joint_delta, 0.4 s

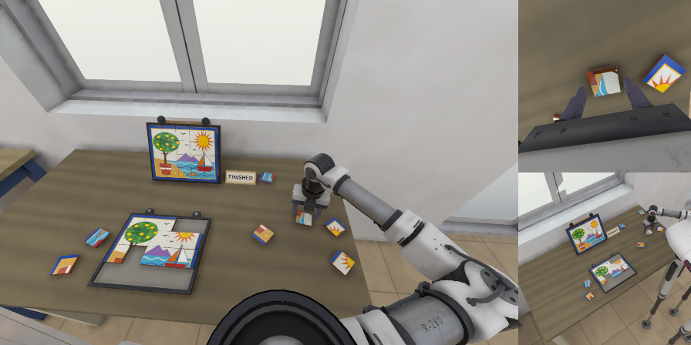R joints 65 80 -93 118 -100 91 52, 666 -37 38, 0 0 -100, 3 -100 0, 66. Torso joints 640. Base. Camera 248 21 634, 68 18 -71, 26 -97 0

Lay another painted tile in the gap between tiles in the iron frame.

R501492485496486490503500
